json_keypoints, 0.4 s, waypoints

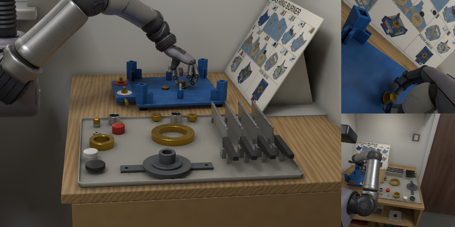R 540 55 40, 0 0 -100, 94 -34 0, 22, tips 12 21 104, 20 56 105, 5 56 105, -8 34 55. Base. Camera 290 -1520 549, 12 93 -36, 99 -13 2
{"arm": {"points": [540.1, 55.0, 159.8, 519.9, 61.9, 39.8, 559.9, 47.6, 39.8], "thumb": [11.9, 21.4, 103.9], "index": [20.2, 56.5, 105.3], "middle": [5.2, 56.5, 105.1], "ring": [-8.3, 33.5, 54.8]}, "base": [0.0, 0.0, 0.000]}

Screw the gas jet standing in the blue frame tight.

{"arm": {"points": [539.2, 55.6, 160.0, 520.7, 43.9, 40.1, 556.7, 67.3, 39.9], "thumb": [12.8, 21.4, 104.9], "index": [20.3, 55.8, 105.2], "middle": [5.2, 56.3, 105.2], "ring": [-8.3, 33.6, 54.9]}}
